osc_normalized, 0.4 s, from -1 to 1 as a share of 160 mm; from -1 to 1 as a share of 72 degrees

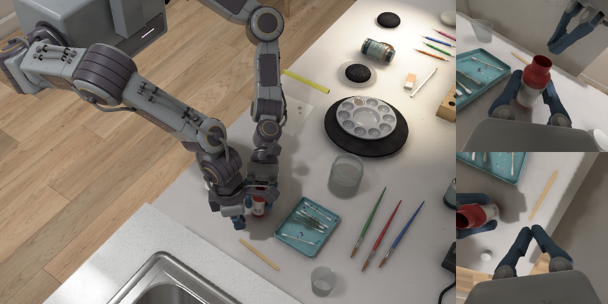R 494 -132 78, 21 6 -98, 61 -79 8, 0. L 488 -47 45, 46 -86 -21, -88 -47 0, 28. Base. Camera 841 -645 1025, -38 53 -76, 81 59 0

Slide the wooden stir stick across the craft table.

[0.261, -0.033, -0.046, 0.036, -0.040, -0.216, 1.00, 0.000, 0.000, 0.000, 0.000, 0.000, 0.000, 0.99, 0.000, 0.000, 0.000]
